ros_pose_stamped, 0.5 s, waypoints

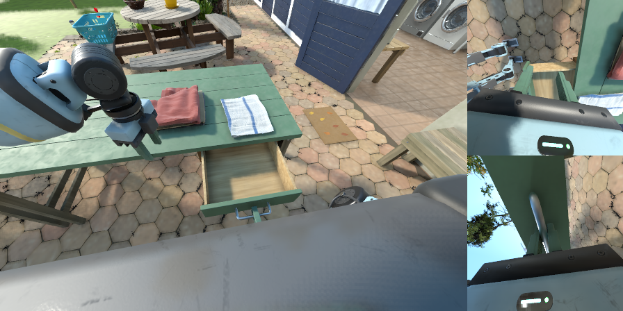R 323 -123 715, 98 1 -18, -18 0 -98, 12. L 470 164 995, -1 0 -100, 95 -30 -1, 47. Base. Head -10 55. Camera 169 -12 1338, 56 -10 -82, -17 -98 0
right_pose: {position: {x: 0.3233, y: -0.1232, z: 0.7147}, orientation: {x: -0.544, y: 0.541, z: -0.452, w: 0.454}}
right_gripper: {position: 0.0118}
left_pose: {position: {x: 0.4700, y: 0.1639, z: 0.9946}, orientation: {x: -0.806, y: -0.591, z: 0.004, w: 0.004}}
left_gripper: {position: 0.0466}
base: {forward: 0.0000, left: 0.0000, turn_left: 0.000}
head: {pan: -0.175, tilt: 0.959}

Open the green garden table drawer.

right_pose: {position: {x: 0.3081, y: -0.1235, z: 0.7167}, orientation: {x: -0.547, y: 0.541, z: -0.450, w: 0.454}}
right_gripper: {position: 0.0000}
left_pose: {position: {x: 0.4686, y: 0.1638, z: 0.9953}, orientation: {x: -0.806, y: -0.592, z: 0.004, w: 0.003}}
base: {forward: 0.0002, left: 0.0000, turn_left: 0.000}
head: {pan: -0.173, tilt: 0.959}
